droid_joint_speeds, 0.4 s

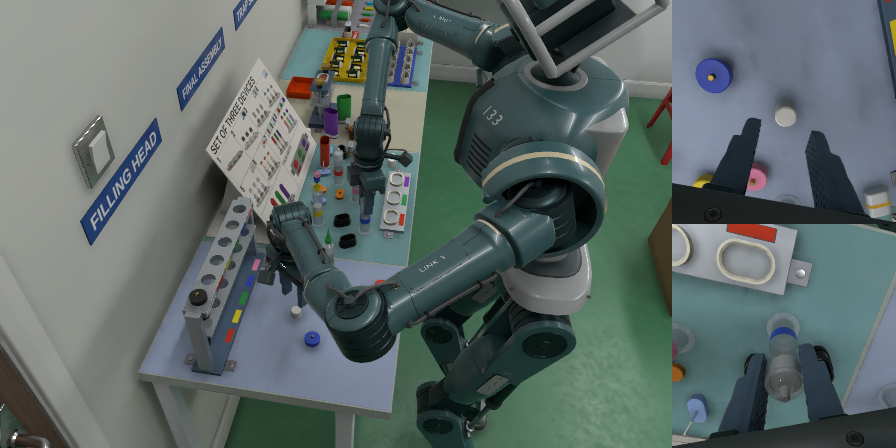R joints 99 32 -128 121 -102 57 -115, 339 -125 86, 0 1 -100, -42 91 1, 25. L joints 70 39 -90 99 72 -80 116, 449 160 74, 1 0 -100, 82 -57 1, 37. Torso joints 451. Base. Camera 244 899 991, 12 -72 -69, -99 -16 0

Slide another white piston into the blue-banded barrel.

[-0.04, 0.00, -0.01, -0.03, -0.03, -0.03, -0.01, 0.64, 0.00, 0.00, 0.00, 0.00, 0.00, 0.00, 0.00, 0.66, 0.000, 0.000, 0.000, 0.000]
